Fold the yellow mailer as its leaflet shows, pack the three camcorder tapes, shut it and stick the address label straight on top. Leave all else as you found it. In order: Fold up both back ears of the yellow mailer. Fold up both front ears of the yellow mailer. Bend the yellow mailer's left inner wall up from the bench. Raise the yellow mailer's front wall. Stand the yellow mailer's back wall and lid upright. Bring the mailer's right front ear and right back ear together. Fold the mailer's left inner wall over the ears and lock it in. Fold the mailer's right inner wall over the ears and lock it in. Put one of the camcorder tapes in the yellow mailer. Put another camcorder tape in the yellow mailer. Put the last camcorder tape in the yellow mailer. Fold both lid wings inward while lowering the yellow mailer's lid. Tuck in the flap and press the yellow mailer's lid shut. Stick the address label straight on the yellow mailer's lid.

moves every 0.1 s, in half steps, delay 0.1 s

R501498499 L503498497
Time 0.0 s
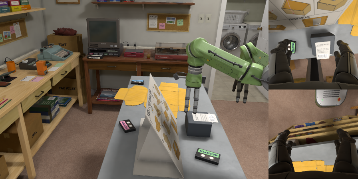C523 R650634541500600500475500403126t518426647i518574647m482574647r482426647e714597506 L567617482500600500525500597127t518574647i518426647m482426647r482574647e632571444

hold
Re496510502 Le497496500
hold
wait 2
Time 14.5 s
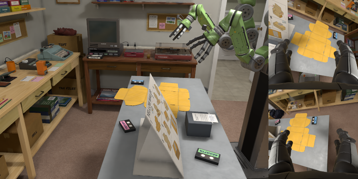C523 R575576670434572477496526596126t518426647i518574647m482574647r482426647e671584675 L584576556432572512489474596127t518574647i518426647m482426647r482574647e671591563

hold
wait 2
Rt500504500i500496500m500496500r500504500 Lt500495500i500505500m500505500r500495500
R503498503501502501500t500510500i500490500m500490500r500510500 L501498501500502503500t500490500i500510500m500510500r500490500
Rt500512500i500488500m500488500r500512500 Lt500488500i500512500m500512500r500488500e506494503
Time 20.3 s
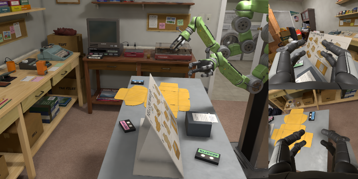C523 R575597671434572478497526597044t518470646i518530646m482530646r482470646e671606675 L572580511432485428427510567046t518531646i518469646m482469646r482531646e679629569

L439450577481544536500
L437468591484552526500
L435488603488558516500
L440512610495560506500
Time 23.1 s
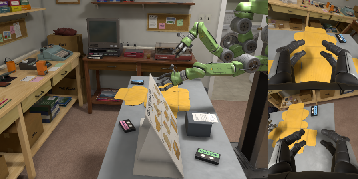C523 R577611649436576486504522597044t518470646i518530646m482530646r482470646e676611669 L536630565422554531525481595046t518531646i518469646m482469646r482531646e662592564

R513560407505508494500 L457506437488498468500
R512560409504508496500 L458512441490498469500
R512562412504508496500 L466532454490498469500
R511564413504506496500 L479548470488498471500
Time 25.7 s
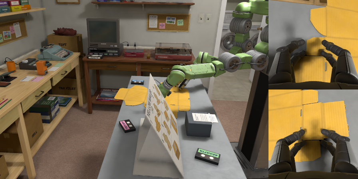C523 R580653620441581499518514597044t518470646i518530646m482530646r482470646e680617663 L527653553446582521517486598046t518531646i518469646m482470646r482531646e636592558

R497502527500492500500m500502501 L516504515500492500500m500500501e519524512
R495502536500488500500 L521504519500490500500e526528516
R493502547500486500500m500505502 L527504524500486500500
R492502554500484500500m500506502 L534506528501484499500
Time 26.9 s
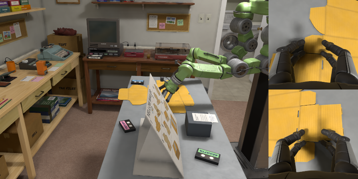C523 R576653642444581485494514599044t518470646i518530646m482534647r482470646e684618669 L541653564443582507494487599046t518531646i518469646m482470646r482531646e654602568

R459472507484510497500m500501500 L489466488529480494500
R423478509471520490500m500496499 L480466474553464489500m500499500
R403480510465524488500m500494499 L473468465563456484500m500496500
R400482513465524485500 L471472463561456480500
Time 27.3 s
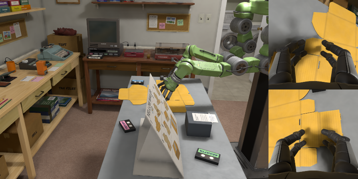C523 R562648643446581478507530595044t518470646i518530646m482533647r482470646e670614668 L537646560446581521470458586046t518531646i518469646m482472646r482531646e647595562

R403480512465526485500 L479474470553462480500
R403478512465526485500 L486478480540472485500
R406480512467526483500 L497484489522484490500
R407480514467524483500
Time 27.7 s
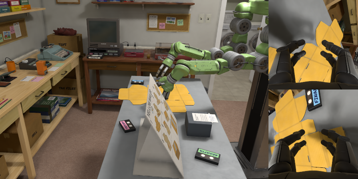C523 R543645645451581468526549583044t518470646i518530646m482531647r482470646e648604670 L533643556449579533449441563046t518531646i518469646m482470646r482531646e639586556

R420482512472522486500
R438486509478518488500
R468492503
Re480518501 Le497538500
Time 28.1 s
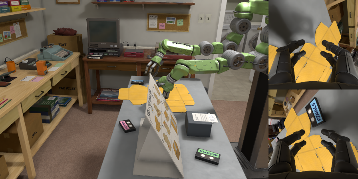C523 R527642647454579460542559568044t518470646i518530646m482531647r482470646e633595672 L533642556450580533448441561046t518531646i518469646m482470646r482531646e639586556

R504498498500500500500
hold
L501498501
hold
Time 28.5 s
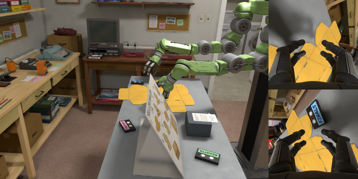C523 R527642647454579460543559568044t518470646i518530646m482531647r482470646e633596672 L533642556450580533448441561046t518531646i518469646m482470646r482531646e639591556

hold
hold
hold
hold
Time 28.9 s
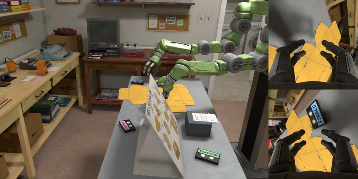C523 R527642647454579460543559568044t518470646i518530646m482531647r482470646e633596672 L533642556450580533448441562046t518531646i518469646m482470646r482531646e639591556

hold
R511520491500506500500e508504494 L497518497501506501500e485488492
R517540483500510500500e508502494 L488536495500510503500e474490487
R515544486 L491540498
R507536493 L499536501
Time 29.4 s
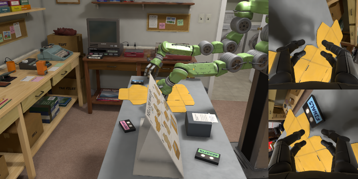C523 R529648645453579462546559566044t518470646i518530646m482531647r482470646e636597670 L531648555450579536451440564046t518531646i518469646m482470646r482531646e636590554

R503526497499502501500 L502526504
R503518500 L503516505
L504508504
hold
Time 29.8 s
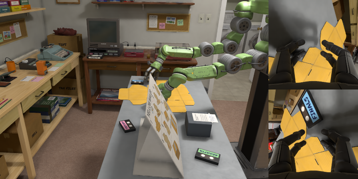C523 R529652644452579462546560566044t518470646i518530646m482529646r482470646e637599670 L531652556450579536451440564046t518531646i518469646m482471646r482531646e636592554

R503502500 Lm500498501
R501502499m500503501 Lm500497501
R503502497
R502502491m500504501 L502500510m500496501
R502500486 L501500517m500495501
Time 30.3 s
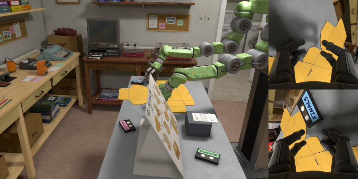C523 R529653644452579462546560566044t518470646i518530646m482528646r482470646e636599670 L531653556450579536451440564046t518531646i518469646m482472646r482531646e636592555

R503500484m500505501 L501498517
R503496484 L502496515m500495501
R504488487m500503501 L505488512m500498501
R505480488 L505480512503502500500
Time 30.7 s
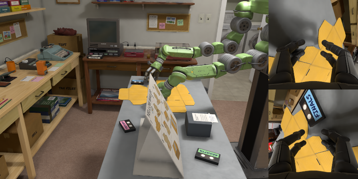C523 R529651641452579462546559566044t518470646i518530646m482537647r482470646e636598669 L531651559450579535451441564046t518531646i518469646m482463647r482531646e637592556

R505472491m500497500 L503472511m500504500
R504466490m500493499 L502466513m500507500
R503466484m500491499 L502466518m500510499
R503470481m500489499 L504470520m500511499
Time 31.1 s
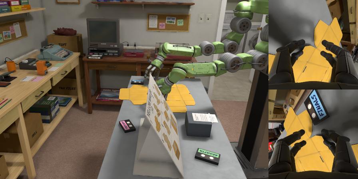C523 R529645640452579462546559566044t518470646i518530646m482540648r482470646e637596668 L531645560450579536452440564046t518531646i518469646m482461648r482531646e637590556

R503492494m500486498 L503494505m500513499
R502518510m500485498 L501520490m500513499
R500528518m500485498 L500528482m500512499
R500522521 L502522480
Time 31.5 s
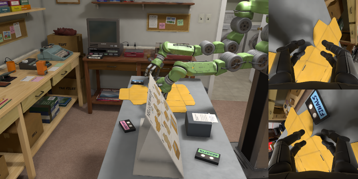C523 R529647641452579462546559566044t518470646i518530646m482530646r482470646e637596669 L531647558451579536452440564046t518531646i518469646m482470647r482531646e636590555

R499510516m500491499 L501510487
Rm500500501 Lm500502499
Rm500506501 L506496500m500496500
Rm500507501 Lm500494500
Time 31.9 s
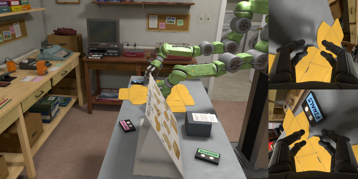C523 R529648643452579462546560566044t518470646i518530646m482525646r482470646e637597670 L531648557450579537452440564046t518531646i518469646m482475646r482531646e636590554

hold
hold
R503492494 L500514497
R505484480501500499500m500501500 L500526494499500499500
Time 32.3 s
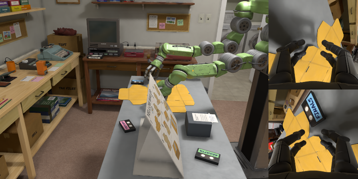C523 R529648643452579462546560566044t518470646i518530646m482530646r482470646e637597669 L531649556450579537452440564046t518531646i518469646m482470646r482531646e636590554

R505486446 L503520494
R505494410
R505506395
R506512398
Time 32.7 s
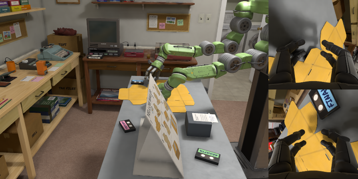C523 R529647626452579462546559566044t518470646i518530646m482530646r482470646e636595662 L531652555451579536451441564046t518531646i518469646m482470646r482531646e635590554

R506520427 L503498503
R503520460 L502498507
R504528487 L502498515
R503530500 L504496520
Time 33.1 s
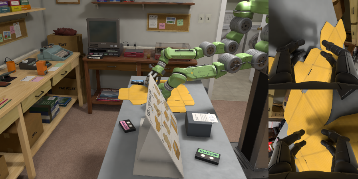C523 R529652615452579462546559566044t518470646i518530646m482527645r482470646e635596657 L530652557451579536451441564046t518531646i518469646m482470646r482531646e635590554

R504524504 L504492517
R503520503m500506502 L501486514
Rm500509503 L498478514
Ri500502501m500511504 L498468517
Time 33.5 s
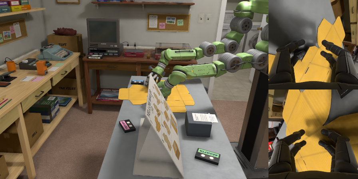C523 R530653616452579462546559566043t518470646i518529646m482523644r482470646e634596657 L531649560451579536452441564046t518531646i518469646m482469646r482531646e636590556

Rm500513504 L498466523
R503516500m500514504 L499466531m500501500
Ri500502501m500515504 L498472541
Rm500517504 L498480547m500502500
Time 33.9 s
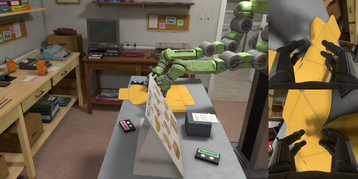C523 R530653616453580462546559566044t518470646i518530647m482524645r482470646e634595657 L531642567451579536451441564046t518531646i518469646m482468646r482531646e637588559

Rm500518504 L500486548
Rm500519504 L499492550
Rm500520504 L499502550m500502500
Ri500501500m500521504 L499510550
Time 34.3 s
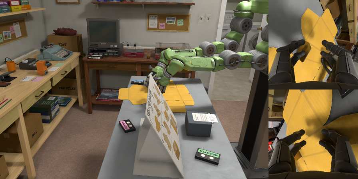C523 R529652616453579462546559566045t518470646i518531647m482525646r482470646e634595657 L530641576451579536451441564046t518531646i518469646m482469647r482531646e637588564

Ri500500499m500522503 L498520547m500503500
Rm500522503 L499528540
Rm500523503 L499534528
R504520501m500524503 L499538513
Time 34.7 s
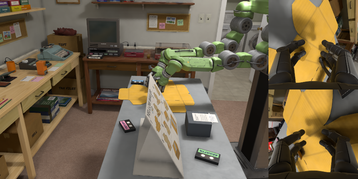C523 R529652616453579462546559566045t518470646i518531646m482526646r482470646e634595657 L530647585451579536451441564046t518531646i518469646m482472646r482531646e638591568

R504506501 L500538503
R504490504m500525502 L500534500m500499500
R505480518m500524501 L501524499m500498500
R504476538 L504522501m500493502
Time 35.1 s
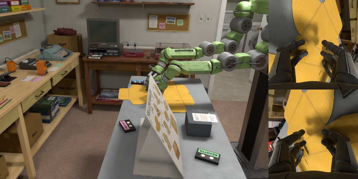C523 R530649616453580462547559566045t518470646i518531646m482540649r482470646e635595658 L530652584451579536451441564046t518531646i518469646m482479644r482531646e637592568

R501480571m500511499 Lm500489503
R497482596m500499499e505522542 Lm500485504e504526501
R496492606m500485499e500520527 Lm500483505e503528503
R497502599m500482499 L503516505m500481505
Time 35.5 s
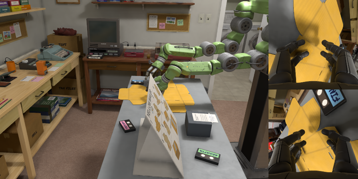C523 R530646634452579462546559566045t518470646i518531646m482546648r482470646e636597666 L530652584451579536452441564046t518531646i518469646m482479643r482531646e637595568

R498522571m500485499 Lm500479505
R499540540 Lm500477505
R499532516 Lm500476505
R499512504 Lm500475505
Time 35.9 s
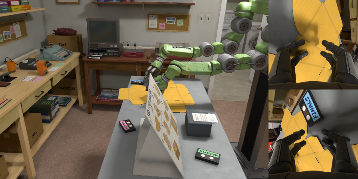C523 R529652645452579462546559566045t518470646i518531646m482531647r482470646e636599670 L530651584451579536452441564046t518531646i518469646m482477645r482531646e637595568

Lm500473504
Lm500472504
Lm500471503
Lm500469503
R499500499 Lm500468503
Lm500467503
Lm500466502
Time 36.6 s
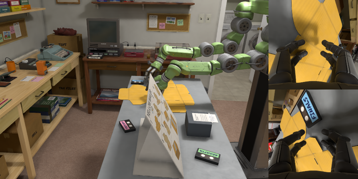C523 R529652645452579462546559566045t518470646i518531646m482531647r482470646e636599670 L529651585451579536452440564046t518531646i518469646m482475646r482531646e637595568

hold
Lm500465502
R499500499
R500500497 Lm500464501
R500502494
R500502492 Lm500463501
R499500486499498501500
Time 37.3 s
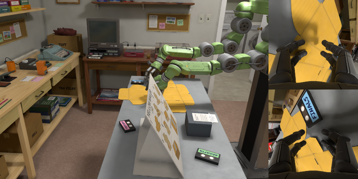C523 R529652644452579462546559566045t518470646i518531646m482531647r482470646e636599670 L529651585450579536452440564046t518531646i518469646m482474646r482531646e637595568

R500498482 Lm500462500
R501496484500500500500
R499486486 Lm500462500
R500470482 Lm500462500
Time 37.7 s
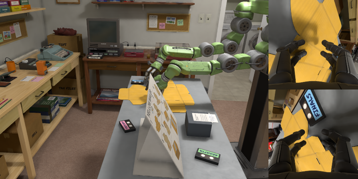C523 R529651641452579462546560566045t518470646i518531646m482534647r482470646e636599669 L529650585450579536452440564046t518531646i518469646m482473645r482531646e637595568

R501462474m500496499 Lm500462500
R501462466m500495499 Lm500462500
R502470459m500494499
R500474455
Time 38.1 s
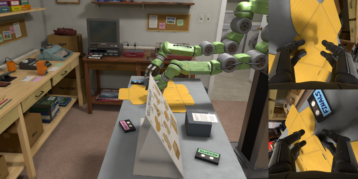C523 R529643635452579462546560566045t518470646i518531646m482532646r482470646e636596666 L529650585450579537452440564046t518531646i518469646m482472645r482531646e637595568

R500484452m500496500
R501488450
R503498449 Lm500461499
R500506449
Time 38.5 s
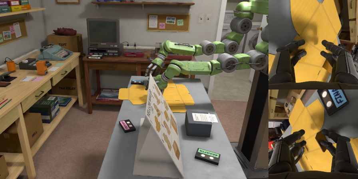C523 R530641625452579462546560566045t518470646i518531646m482529646r482470646e635594662 L529650585450579537452440564046t518531646i518469646m482472645r482531646e637595568

R500514449
R500524455
R501532466m500499500 Lm500461500
R502536480
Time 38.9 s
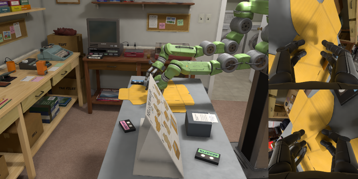C523 R529646615452579462546560566045t518470646i518531646m482528646r482470646e634595657 L529650585450579537452440563046t518531646i518469646m482472645r482531646e637595568

R501538490m500500501
R500536497m500502501
R501530501
R501524501m500505501
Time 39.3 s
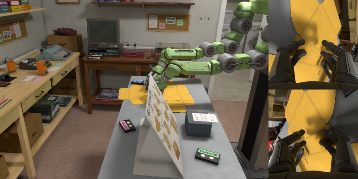C523 R530651615452579461546560566045t518470646i518531646m482523645r482470646e634596657 L529650585450578537452440563046t518531646i518469646m482472645r482531646e637595568

R500514500m500508502 L510518498
R500490497m500512503 L508498500
R499466501m500514503 L507478495
R501444511m500512502e503492505 L506458487
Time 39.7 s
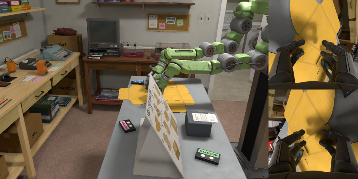C523 R529649615453579462546559566045t518470646i518531646m482530647r482470646e634596657 L529647585451579536451440564046t518531646i518469646m482455648r482531646e637594568

R503432527m500507501e502490513 L508442473m500481498
R505432542e500484518 L508430459m500498499e498480490
R505444561500494500500m500497499e493482529 L511442437499504501500m500524501e493478469
R506468580501482499500m500495499 L517468416499514499500m500531501
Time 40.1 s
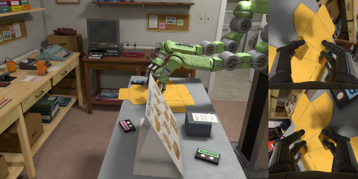C523 R530636623453579461545560567045t518470646i518531646m482536648r482470646e635593661 L531636576451579536452441565046t518531646i518469646m482442646r482531646e638590564

R520488580503472497500m500494499 L536490417499520499500m500527500
R552506562503470497500 L572512441500522497500
R579516541503470497500 L600522466500524500500
R593518525501470499500 L612522482500524500500m500503500
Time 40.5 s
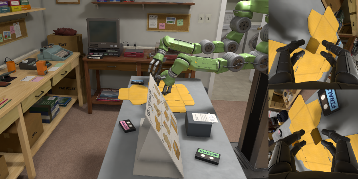C523 R541636637464581453529558577045t518470646i518531646m482531647r482470646e640595669 L546638562459580544464441573046t518531646i518469646m482468646r482531646e645592557

R597520514501468499500 L613524491500524500500
R597524512501468499500 L609526493501524499500
R591526512499470499500 L607530491501524499500
R590526511497470497500 L606530490501524499500
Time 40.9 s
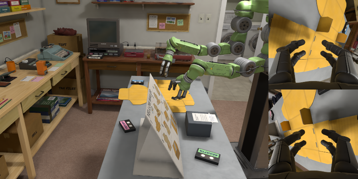C523 R559640639474581447513557581045t518470646i518531646m482531647r482470646e652601672 L567642560465580549475441577046t518531646i518469646m482470646r482531646e661599557

R591524512499468499500 L597526493501522499500
R593524510497468500500 L582520495501518499500
R586522509497472500500e544518505 L556512497501512499500e527512503
R570518509496476499500e534516504 L527506500
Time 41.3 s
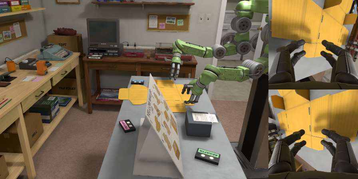C523 R580646642486579441493559581045t518470646i518531646m482531647r482470646e664605673 L585647559472579554485441579046t518531646i518469646m482470646r482531646e671602559

R547514504497484497500 L507502501
R521506503
hold
R503500500500498500500
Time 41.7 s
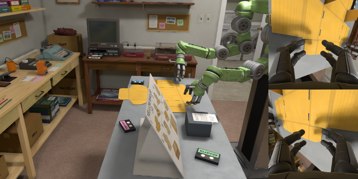C523 R584647642490579440490560580045t518470646i518531646m482531647r482470646e667606674 L585647559472579554485441579046t518531646i518469646m482470646r482531646e671602558

hold
hold
R505516494500502500500 L503514503500502500500
R507530493 L502530504501504501500
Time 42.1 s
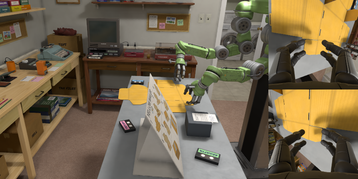C523 R585649642490579440490560580045t518470646i518531646m482531647r482470646e668606673 L585649559473579555486441579046t518531646i518469646m482470646r482531646e671602558

R507530493 L500530506
R503518494 L500520506
R502508491 L502508510
R504502487 L504502514
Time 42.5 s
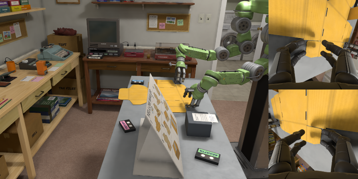C523 R585652640490579440490560580045t518470646i518531646m482529646r482470646e668608673 L585652560473579555487440579046t518531646i518469646m482471646r482531646e671604559

R502500486 L502500515
R502496486m500502501 L502496515m500498500
R502488489 L502490513m500500501
R502480491 L502480510m500503500
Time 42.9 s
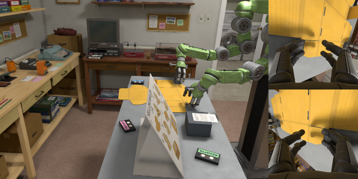C523 R585651638490580440490559580045t518470646i518531646m482536647r482470646e668607672 L585651562473579555487441579046t518531646i518469646m482463647r482531646e672604560

R501472490m500495500 L502472510m500506500
R501468490m500492499 L502468513m500509499
R502468486m500490499 L504468517m500511499
R503470484m500487498 L502472518m500513499
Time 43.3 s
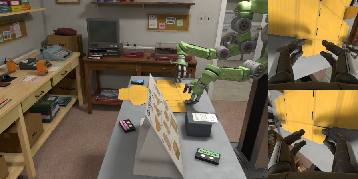C523 R585645637490580441490559580045t518470646i518531646m482539648r482470646e668605672 L585645564473579554487441580046t518531646i518469646m482461647r482531646e672601560

R504494496m500485498 L503494505m500515498
R503518511m500484498 L502518489m500516498
R501528520m500485498 L502528480m500516498
R501522520m500487498 L502524480
